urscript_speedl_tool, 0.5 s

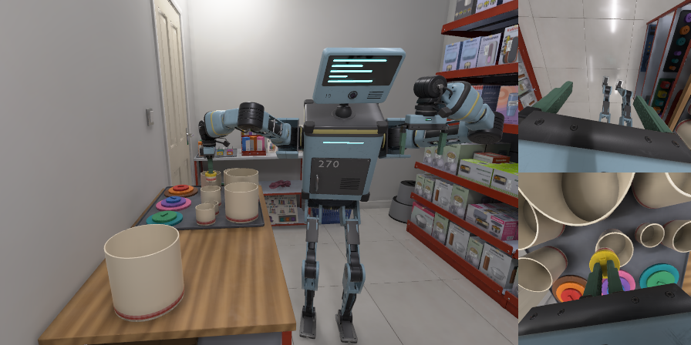R -237 341 1315, 0 100 2, 10 2 -99, 11. L 547 184 941, 0 100 0, -99 0 14, 110. Base. Camera 516, 0 26 97, 100 1 0

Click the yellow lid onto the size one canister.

speedl(in_tool([0.010, 0.165, -0.005, 0.00, -0.01, 0.66]), a=5) # right
rq_move(254) # right
speedl(in_tool([0.000, 0.000, 0.000, 0.00, 0.00, 0.00]), a=5) # left
rq_move(0) # left
set_base([0.000, 0.000, 0.000])
